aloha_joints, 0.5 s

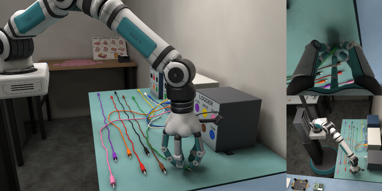R joints 47 57 70 -2 47 126, 522 -512 26, 5 -10 -99, -99 -15 -3, 32, tips 0 -24 146, 23 -8 147, 14 19 146, -14 20 146, -23 -8 147. Torso joints 666. Base. Camera 217 -1003 393, 33 90 -29, 94 -35 -1
[0.826, 0.998, 1.224, -0.042, 0.817, 2.198, 0.20, 0.000, -0.024, 0.146, 0.023, -0.008, 0.147, 0.014, 0.019, 0.146, -0.014, 0.020, 0.146, -0.023, -0.008, 0.147, 0.666, 0.000, 0.000, 0.000]

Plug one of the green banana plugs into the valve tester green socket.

[0.829, 1.023, 1.208, -0.034, 0.807, 2.178, 0.16, 0.000, -0.020, 0.147, 0.018, -0.006, 0.147, 0.012, 0.016, 0.147, -0.012, 0.016, 0.147, -0.018, -0.006, 0.147, 0.666, 0.000, 0.000, 0.000]
